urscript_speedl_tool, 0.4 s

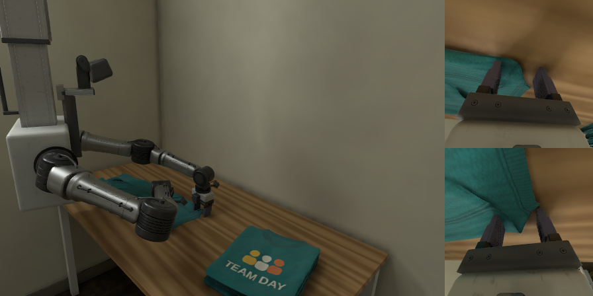R -232 675 1078, -5 100 5, 70 7 -71, 60. L -76 675 1226, -5 100 5, 70 7 -71, 60. Base. Camera 690, 1 29 96, 100 -3 0

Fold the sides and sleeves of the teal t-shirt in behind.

speedl(in_tool([0.003, -0.015, 0.001, 0.04, 0.01, 0.00]), a=5) # right
rq_move(123) # right
speedl(in_tool([0.000, -0.014, 0.001, 0.02, 0.00, 0.00]), a=5) # left
rq_move(123) # left
set_base([0.000, 0.000, 0.000])
